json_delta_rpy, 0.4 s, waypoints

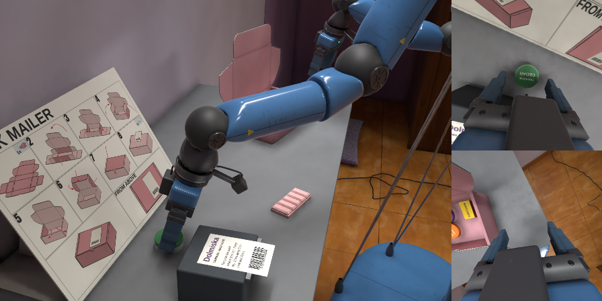R 476 -117 122, 26 0 -97, 0 -100 1, 84. L 367 700 43, 26 16 -95, 50 -87 0, 84. Base. Camera -113 1183 575, 52 -71 -47, -80 -60 1

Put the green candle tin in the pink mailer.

{"right": {"position": {"x": 0.2, "y": -0.2, "z": 0.2}, "rotation": {"roll": 0.1, "pitch": -0.3, "yaw": 0.0}}, "left": {"position": {"x": 6.8, "y": 5.4, "z": -24.5}, "rotation": {"roll": 0.0, "pitch": -0.1, "yaw": -0.4}}, "base": {"forward": 0.1, "left": 0.0, "turn_left": 0.0}}
